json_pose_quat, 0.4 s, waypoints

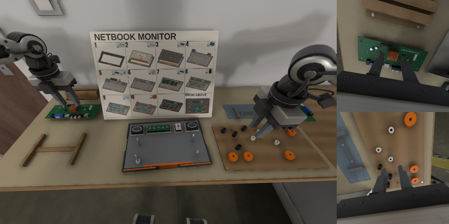R 376 -250 921, 0 1 -100, -99 -10 0, 27. L 469 406 906, 0 0 -100, 9 -100 0, 41. Base. Head 4 47. Camera 119 5 1255, 68 5 -73, 7 -100 0
{"right": {"position": [0.376, -0.250, 0.921], "rotation": [0.002, -0.743, 0.669, 0.002], "gripper": 0.027}, "left": {"position": [0.469, 0.406, 0.906], "rotation": [0.002, 0.999, 0.047, 0.002], "gripper": 0.041}, "base": [0.000, 0.000, 0.000], "head": [0.066, 0.821]}

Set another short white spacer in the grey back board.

{"right": {"position": [0.381, -0.264, 0.900], "rotation": [0.000, -0.742, 0.670, 0.000]}}
